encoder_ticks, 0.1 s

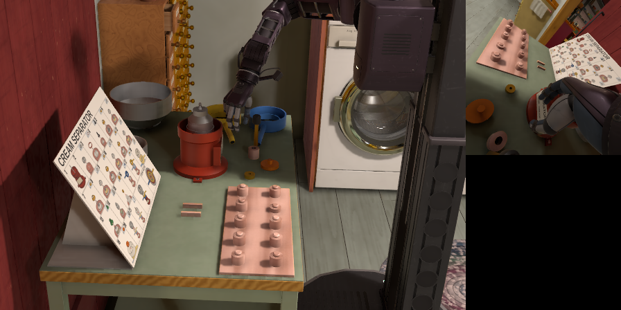R joints 81 50 -108 120 58 -36 22, 418 -67 116, 0 0 -100, 50 86 0, 40, tips 13 13 104, 20 66 106, 5 66 106, -8 34 56, -18 33 50. Torso joints 666. Base. Camera 370 1648 892, 4 -89 -45, -100 -5 2
2967,2620,819,3410,2706,1633,2300,40,13,13,104,20,66,106,5,66,106,-8,34,56,-18,33,50,666,0,0,2048

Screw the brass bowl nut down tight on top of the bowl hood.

2897,2539,831,3391,2617,1623,2345,40,13,13,104,20,65,105,5,66,106,-8,34,56,-18,33,50,666,0,0,2048
